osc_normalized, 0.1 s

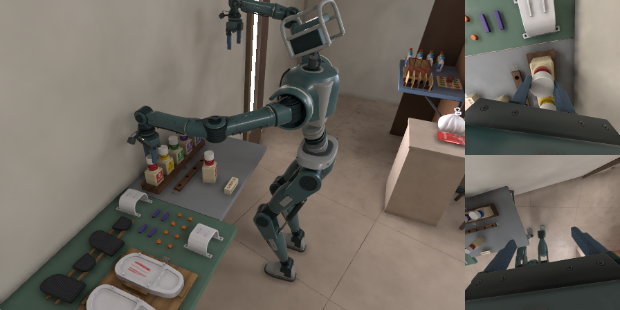R 505 -237 463, 0 0 -100, 0 -100 0, 110. L 562 490 162, 0 1 -100, 93 -36 0, 43. Base. Camera -225 1368 985, 34 -74 -58, -91 -42 1

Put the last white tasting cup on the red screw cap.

[0.000, 0.000, 0.000, 0.000, 0.000, 0.000, -1.00, 0.000, 0.000, -0.017, 0.000, 0.000, 0.000, 0.29, 0.000, 0.000, 0.000]
